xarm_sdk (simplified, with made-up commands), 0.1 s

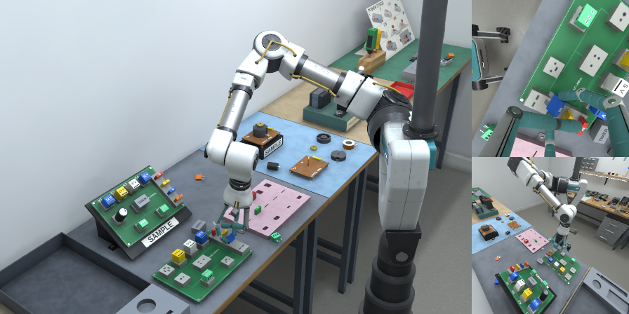R 471 -18 77, 12 -6 -99, 85 -50 13, 42, tips 0 41 169, 18 10 200, -19 10 199. Base. Camera 306 1233 1118, 10 -85 -52, -99 -11 -2
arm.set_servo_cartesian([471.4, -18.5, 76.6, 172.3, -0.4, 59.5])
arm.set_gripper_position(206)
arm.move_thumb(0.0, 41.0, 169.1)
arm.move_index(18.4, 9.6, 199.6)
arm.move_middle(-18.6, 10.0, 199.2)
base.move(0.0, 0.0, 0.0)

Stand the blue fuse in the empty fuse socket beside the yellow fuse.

arm.set_servo_cartesian([469.6, -34.1, 74.9, 155.0, -0.4, 59.6])
arm.set_gripper_position(134)
arm.move_thumb(0.0, 40.4, 169.3)
arm.move_index(5.7, 7.8, 196.4)
arm.move_middle(-5.5, 8.7, 195.6)
base.move(-0.1, 0.1, 0.0)
